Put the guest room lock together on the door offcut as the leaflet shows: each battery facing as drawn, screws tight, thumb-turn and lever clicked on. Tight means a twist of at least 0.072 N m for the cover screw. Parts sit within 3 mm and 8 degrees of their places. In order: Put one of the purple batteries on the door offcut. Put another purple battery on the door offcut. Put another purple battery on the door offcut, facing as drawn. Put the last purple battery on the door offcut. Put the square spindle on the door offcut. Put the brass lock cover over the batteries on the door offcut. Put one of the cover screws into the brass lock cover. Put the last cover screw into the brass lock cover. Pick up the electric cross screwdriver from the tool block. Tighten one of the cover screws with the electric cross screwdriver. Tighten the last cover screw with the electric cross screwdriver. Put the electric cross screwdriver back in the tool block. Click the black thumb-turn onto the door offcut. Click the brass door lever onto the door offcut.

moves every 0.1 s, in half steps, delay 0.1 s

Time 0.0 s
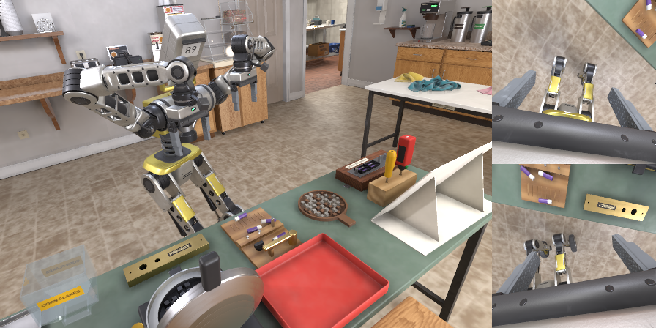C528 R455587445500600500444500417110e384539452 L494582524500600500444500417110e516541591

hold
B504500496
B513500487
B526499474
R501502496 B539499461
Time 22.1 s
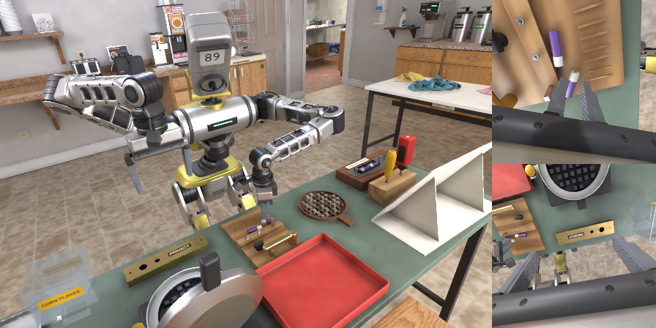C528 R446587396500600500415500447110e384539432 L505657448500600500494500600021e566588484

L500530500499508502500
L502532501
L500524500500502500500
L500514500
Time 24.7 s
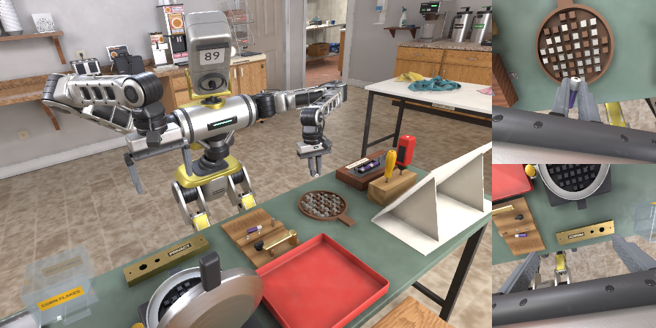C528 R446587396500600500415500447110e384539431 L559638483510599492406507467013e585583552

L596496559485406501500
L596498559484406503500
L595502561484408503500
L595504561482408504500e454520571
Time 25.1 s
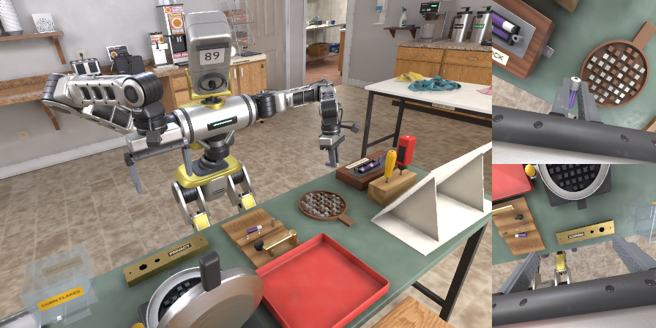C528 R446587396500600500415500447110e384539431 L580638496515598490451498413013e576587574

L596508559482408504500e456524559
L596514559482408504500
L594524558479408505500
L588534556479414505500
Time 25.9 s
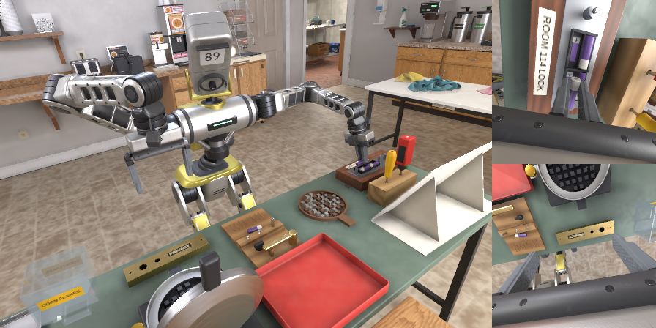C528 R446587396500600500415500447110e384539432 L611649516522597486551476417013e566591587

hold
L498500499
hold
L498506499
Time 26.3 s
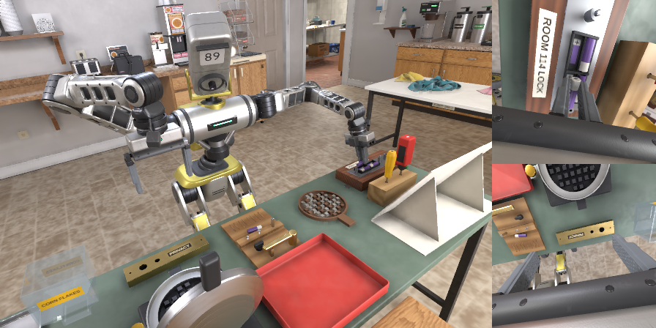C528 R446587396500600500415500447110e384539432 L611649516522597486551476417013e566591587

L500510500503500499500
L500512500
L498512499
L498508499
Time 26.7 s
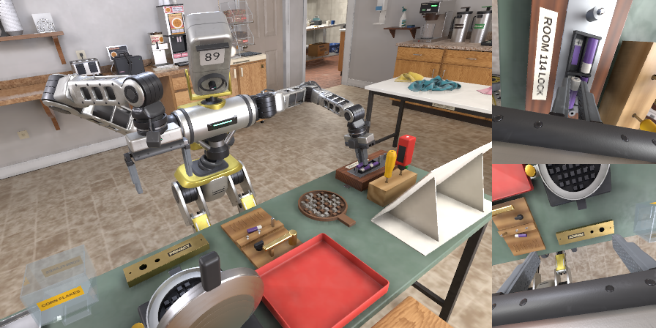C528 R446587396500600500415500447110e384539432 L611652516522597487551477417013e566591587

L497504497499500502500e501508498
L499506497494502511500
L498508499487504519510
L498506499491502514505
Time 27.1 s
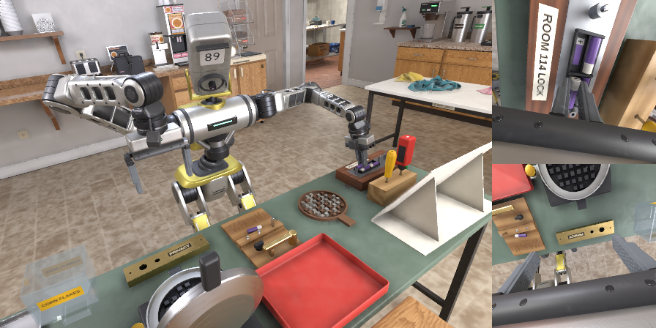C528 R446587396500600500415500447110e384539432 L611653515515597482551477417023e566592587

hold
hold
hold
hold
hold
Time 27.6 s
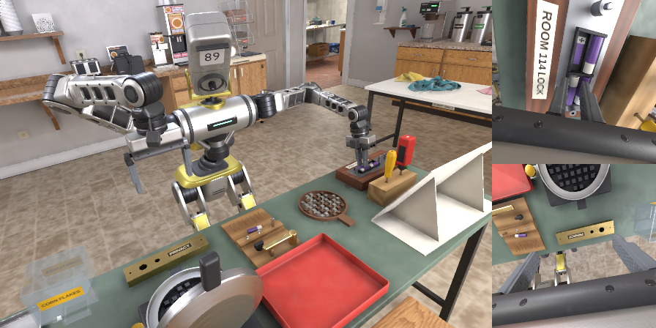C528 R446587396500600500415500447110e384539432 L611653515513597481551477417018e566592587

L498486499500502500500
L489470494503508499500
L459464473506534494500
L426470451512560491503
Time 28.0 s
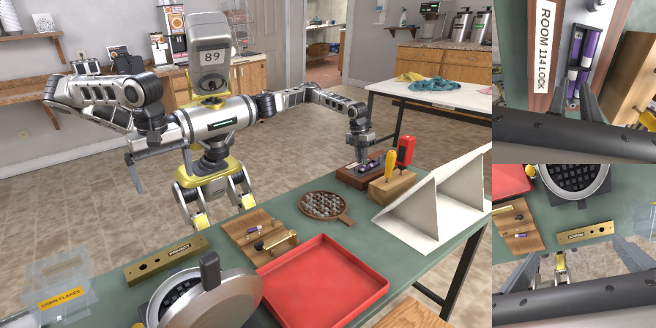C528 R446587396500600500415500447110e384539432 L607648513513597481541477412018e566592587

L407480440514574490500
L400490435514580490500
L396494434514582490500
L396498434514584490500
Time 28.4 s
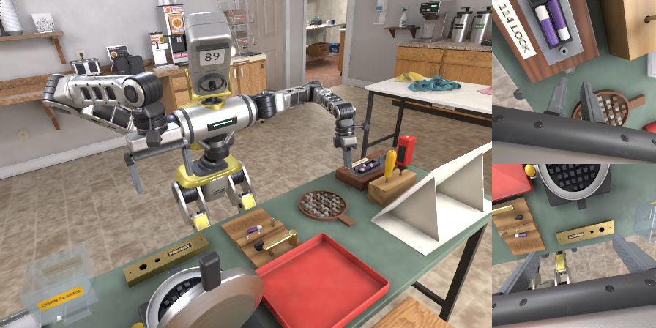C528 R446587396500600500415500447110e384539432 L585645499511598485482487402021e573589579

L397500432513584492500
L397502432513582494500e548482398
L399502433512582496500e544476386
L398504435510584495500e534472372
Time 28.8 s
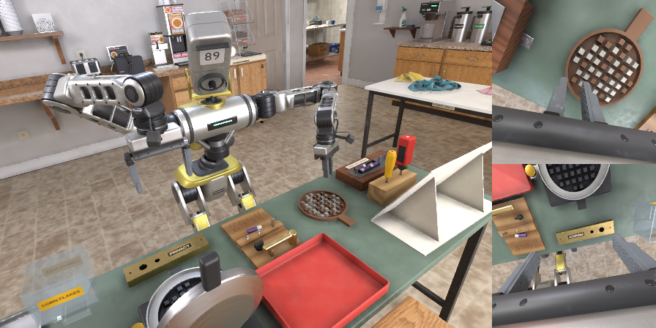C528 R446587396500600500415500447110e384538431 L562645484508599489427498432021e584585557

L398506435510584495500
L399506433510584495500
L397508432510584497500
L396510434509582499500
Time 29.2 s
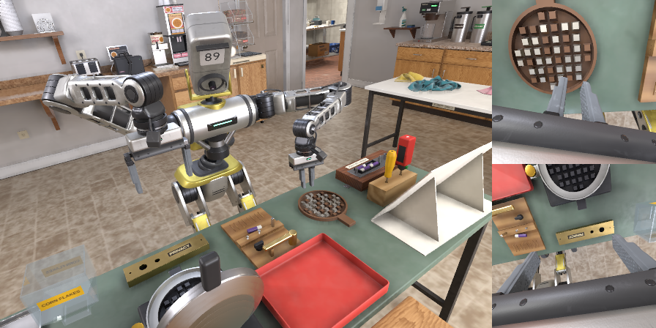C528 R446587396500600500415500447110e384539432 L540646469506600493401505491021e586581525

L396510434508582501500e462494362
L397512432506584500500e448494370
L399516433506584500500
L398518435506584502500
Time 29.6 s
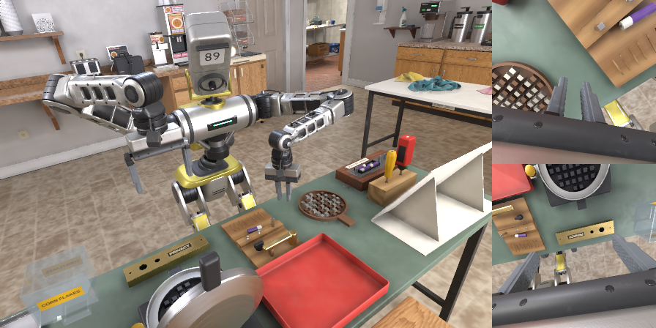C528 R446587396500600500415500447110e384539432 L517649454503600497415504552021e575580495

L399520433506582502500
L404526437504578501500
L426530451501562503500
L452530466501540503500
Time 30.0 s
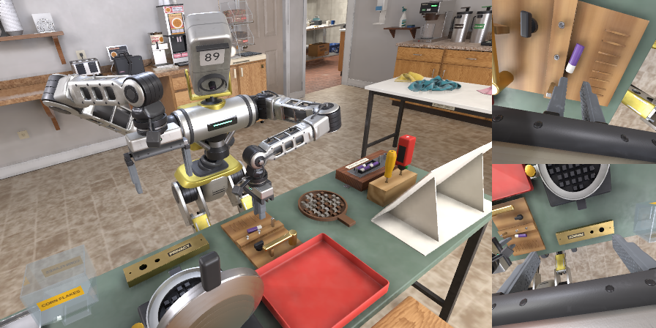C528 R446587396500600500415500447110e384539432 L497655441501600500456500590021e558586476

L479520482499520502500
hold
L500500500
hold
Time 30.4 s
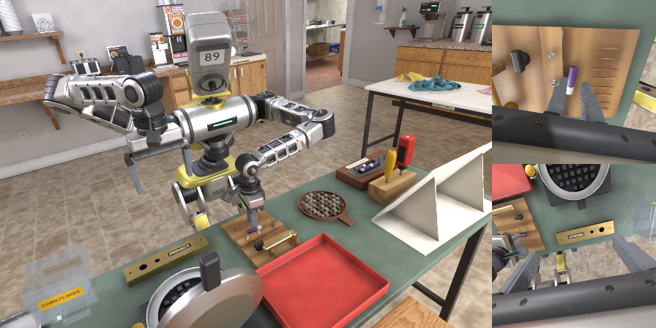C528 R446587396500600500415500447110e384539432 L494657439500600500464500593021e555588474

L500502500
L506510502500498500500e502498501
L509516503500496500500
L506520502500496500500
L502520501
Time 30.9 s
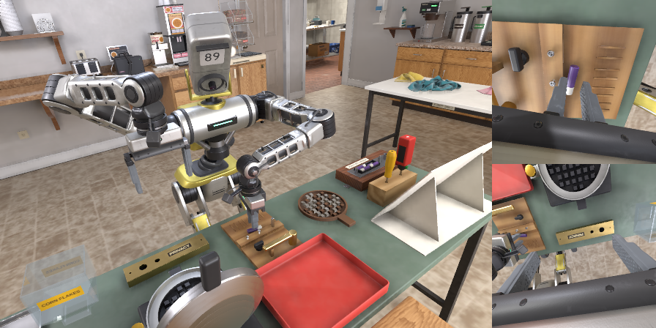C528 R446587396500600500415500447110e384539432 L495660440500600500463500593021e556588475

L498512506
L496504511
L497508509
L499512502
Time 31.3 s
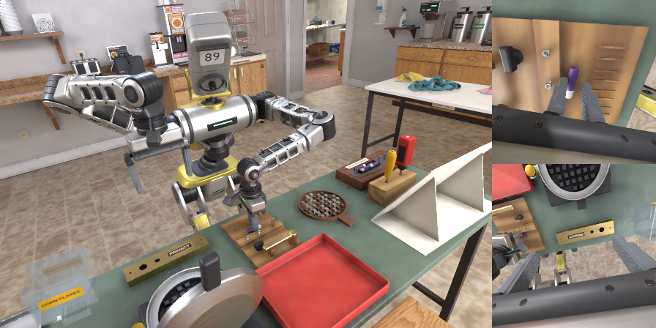C528 R446587396500600500415500447110e384539432 L494662441500600500462500593021e556590475

L500508500
hold
hold
L500500500500500500479
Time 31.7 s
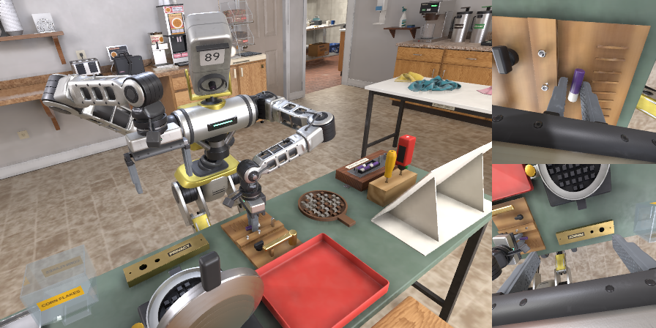C528 R446587396500600500415500447110e384539432 L494664441500600500462500593021e556590475

hold
hold
hold
hold
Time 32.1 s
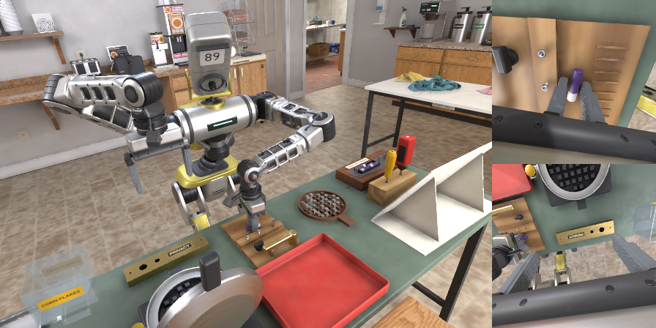C528 R446587396500600500415500447110e384539432 L494664441500600500462500593021e556590475

hold
hold
hold
L507484505
L518468510
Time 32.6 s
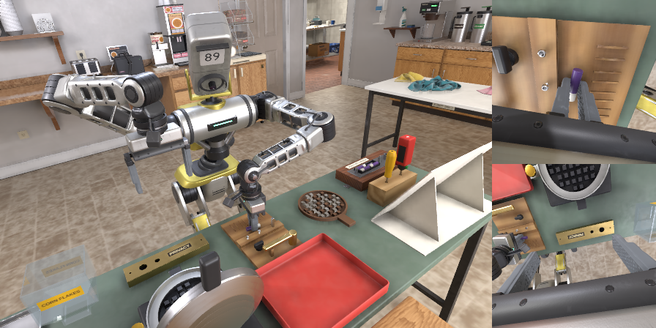C528 R446587396500600500415500447110e384539432 L495663442500600500462500593013e556589475

L547462529499498497500
L578464549498496495500
L593468560498496495500e578466580
L596474563498496495500e574468592
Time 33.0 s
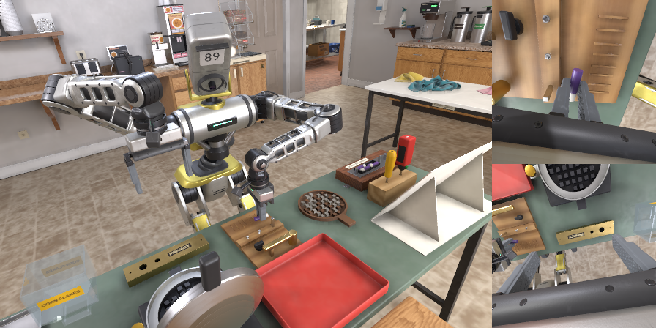C528 R446587396500600500415500447110e384539432 L507655449502600498461503592013e569583487

L599480562498496495500e568476602
L601484563498496495500
L600484565498496495500
L600486565498496493500
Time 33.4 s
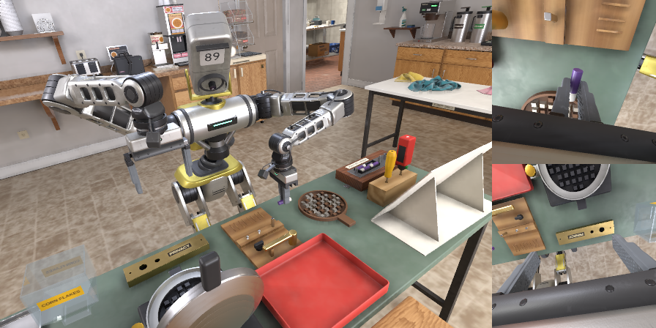C528 R446587396500600500415500447110e384539432 L529651463505600495458506591013e583580512

L601486563498496493500
L598488564498496495500
L600488565498496495500
L600490565498496495500
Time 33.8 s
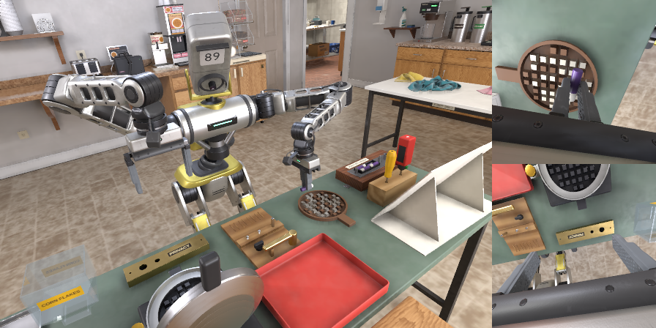C528 R446587396500600500415500447110e384539432 L551648477509599493456510589013e586582543

L601492563496496494500
L601492563496496492500
L601492563498496493500
L601494563498496495500
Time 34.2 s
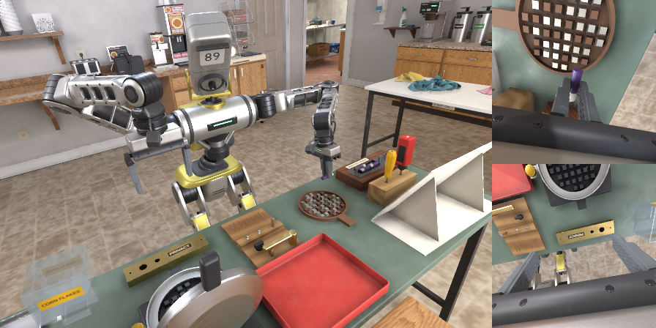C528 R446587396500600500415500447110e384539432 L573646491513599491454514587013e579587570

L601496563496496494500
L601498563496496494500e456524559
L601498563498496495500e463528546
L599500562498496495500
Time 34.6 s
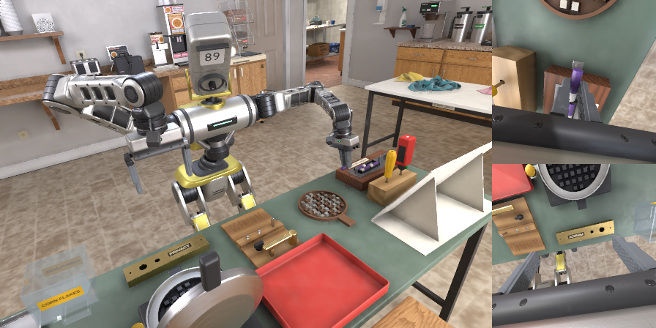C528 R446587396500600500415500447110e384539432 L595645505517598488451519585013e569593583

L599506562496496492500
L595512561496496494500
L575518547498496495500
L548522532
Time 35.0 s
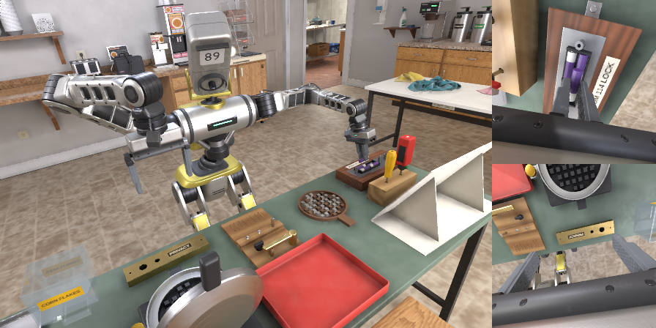C528 R446587396500600500415500447110e384539432 L616647519520597486449523583013e565594587

L523514514
L508504503
hold
hold
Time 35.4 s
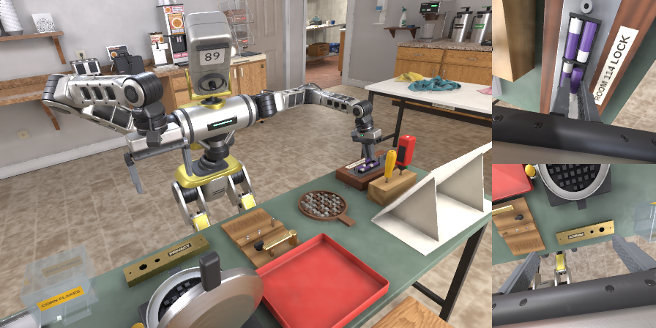C528 R446587396500600500415500447110e384539432 L621649522522597486449523583013e565593587

hold
hold
L498500499
hold
L498500499
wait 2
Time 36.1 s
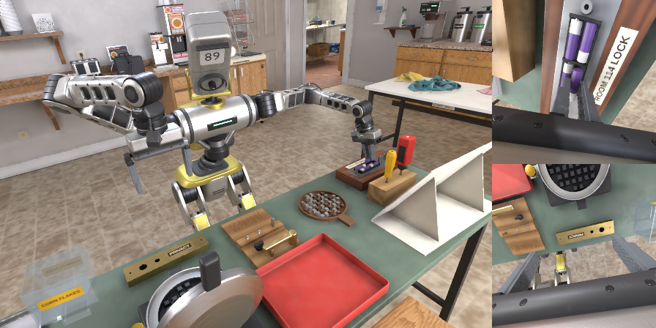C528 R446587396500600500415500447110e384539432 L620649522522597486449523583013e565593587

hold
L502504501
L502508501498500499500
L502510501
L500512500
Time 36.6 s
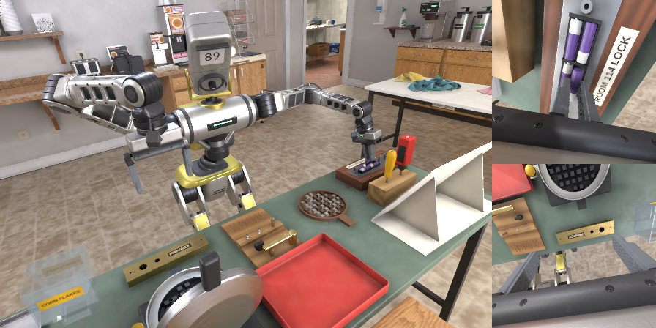C528 R446587396500600500415500447110e384539432 L620651522522596485449524583013e565593588

L498508499
L496504499499500502500
L496504499494502511500e501508498
L498506499490502518510
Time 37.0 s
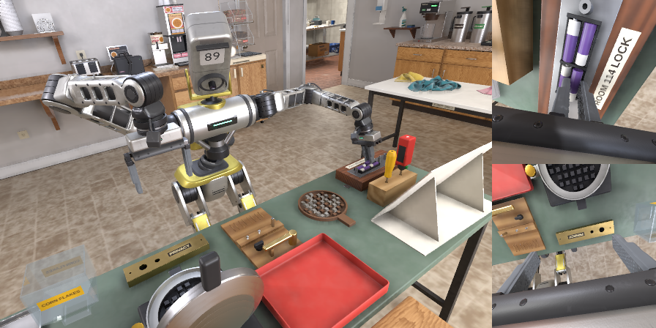C528 R446587396500600500415500447110e384539432 L620652522521597485449524583013e565594587

L500504500491502514505
hold
hold
hold
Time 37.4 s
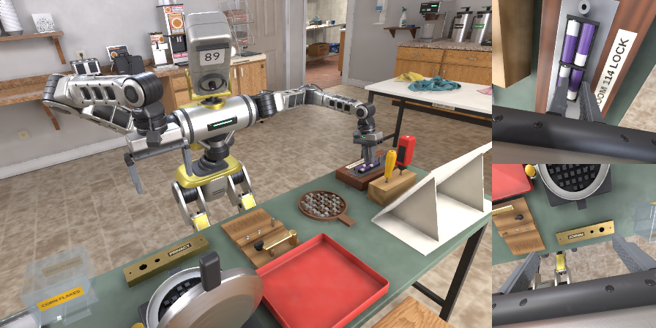C528 R446587396500600500415500447110e384539432 L620653522513597480448524582018e566594587

hold
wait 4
L498484499
L489466494500496500500
L461462472501484504500
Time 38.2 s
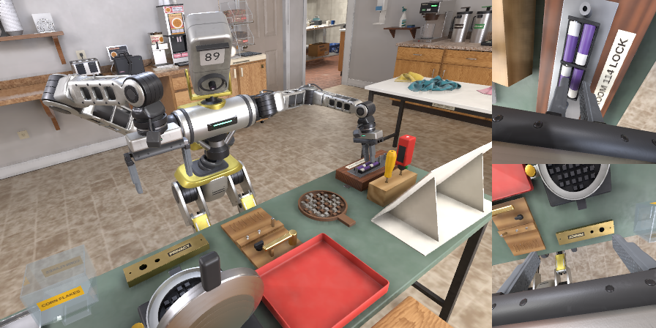C528 R446587396500600500415500447110e384539432 L619649521513597480447524582018e565594587

L433468449501472509504
L414476436500466511500
L407482432500462511500e521496478
L404488428500462511500
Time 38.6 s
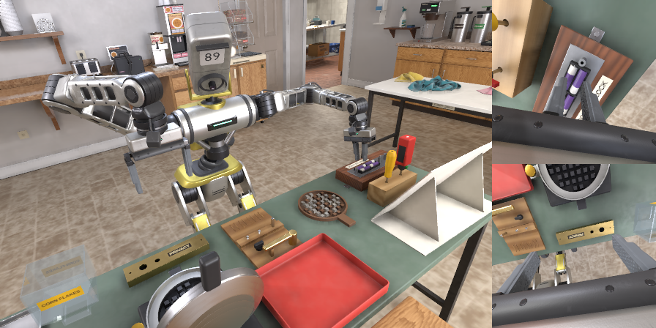C528 R446587396500600500415500447110e384539432 L602644508511598483428519566022e568593584

L403492426500462511500
L402496428500460511500
L404494428500460511500
L402496428500460511500
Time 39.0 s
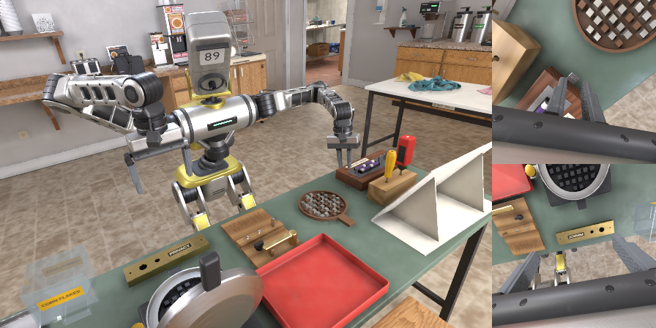C528 R446587396500600500415500447110e384539432 L581642492509599487410514542022e578587572

L402498428503460510500
L404500428503458510500
L404502428501458509500e526460378
L402502428502460507500e516462370
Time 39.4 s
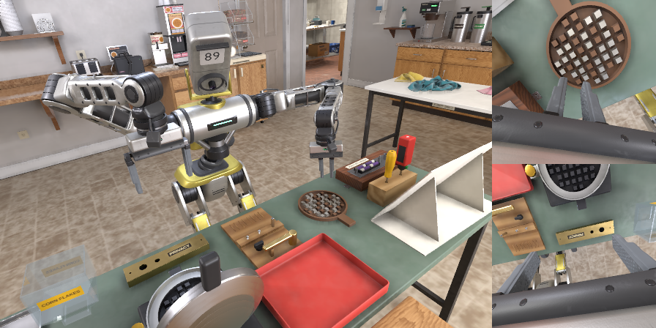C528 R446587396500600500415500447110e384539432 L559642476506599491401507513022e586580546

L404502428502460507500e500470362
L404506428504458508500
L404506428504458508500
L405508426502460507500
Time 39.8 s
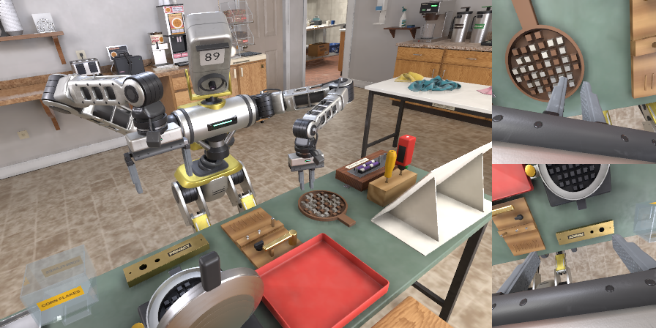C528 R446587396500600500415500447110e384539432 L538643461504600496402503483022e583575516

L405512426502460507500
L404516428502460505500e442502387
L409520432503462503500e435506397
L432526446503470503500e447514426
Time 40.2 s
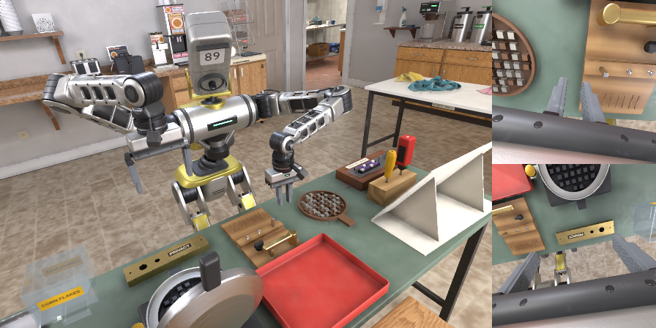C528 R446587396500600500415500447110e384539432 L517646445502600499411501455022e571576490

L458528464501480504500e465518456
L481520481499490502500
hold
L501500498
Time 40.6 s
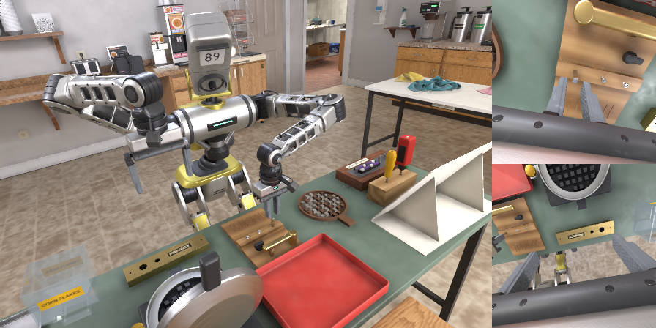C528 R446587396500600500415500447110e384539432 L511651440500600501415501447022e565578484

hold
hold
hold
L500516500500498500500
L499532497499496502500
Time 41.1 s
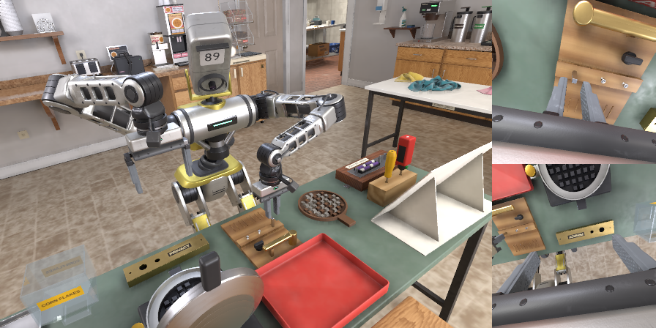C528 R446587396500600500415500447110e384539432 L511652440500600500416500446022e566579484

L499536497499496502500
L500528500
L500516500
hold
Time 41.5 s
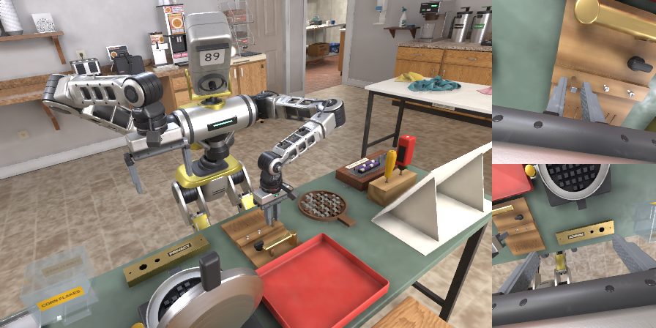C528 R446587396500600500415500447110e384539432 L511658440499600500417500445022e565583483

hold
L500500500500500500478
hold
hold
hold
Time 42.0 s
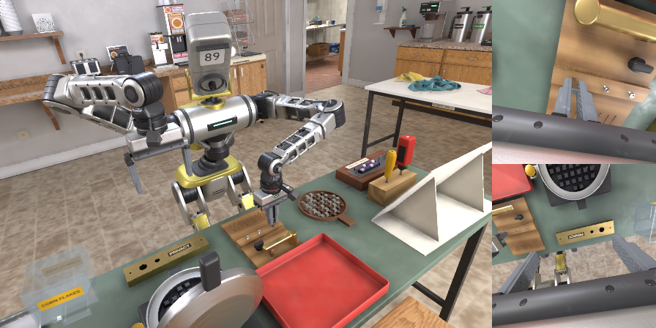C528 R446587396500600500415500447110e384539432 L511658440500600500417500445007e565583483

hold
hold
L502482501
L507466505
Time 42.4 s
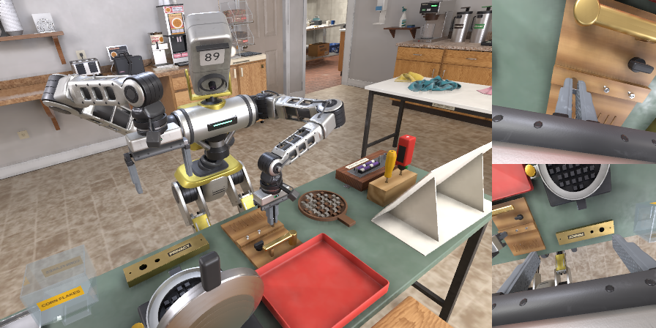C528 R446587396500600500415500447110e384539432 L511656440499600500417500445007e566582483

L532460524
L561460545
L582462556e559474586
L592470564e556474600
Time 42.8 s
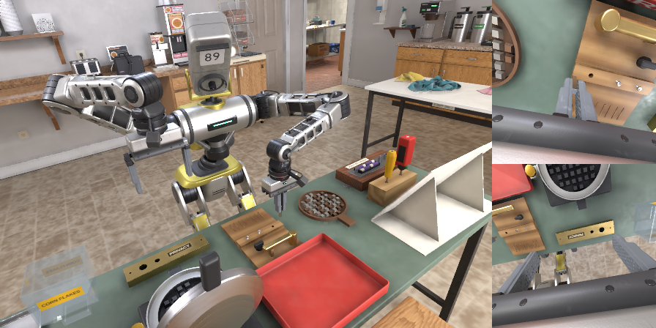C528 R446587396500600500415500447110e384539432 L523648448499600499417499445007e575577496

L594476569
L594478569
L596480570501502498500
L599482569
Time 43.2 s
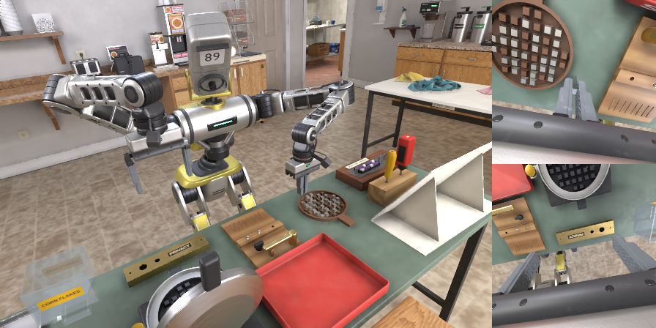C528 R446587396500600500415500447110e384539432 L544642463499600499416499445007e585576522

L599482569
L597484568
L597486568e491512609
L599486569
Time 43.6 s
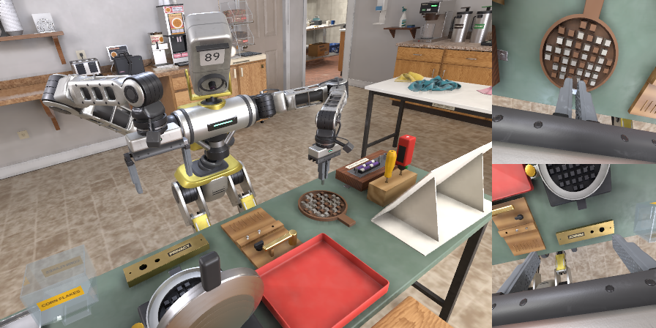C528 R446587396500600500415500447110e384539432 L565639478499600499416499446007e585579548

L599486569
L601488569
L601488569
L601490569
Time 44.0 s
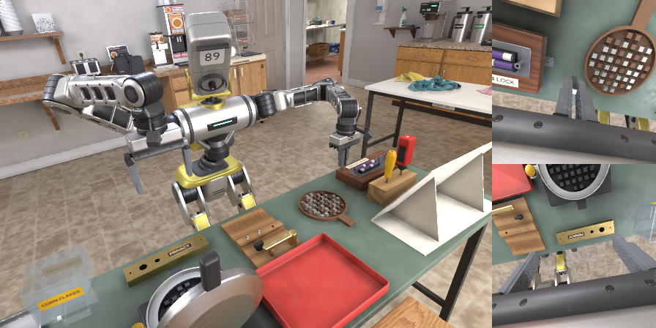C528 R446587396500600500415500447110e384539432 L586636494499600499416499446007e580585566

L601490569
L601492569
L601494569503502499500
L600496571
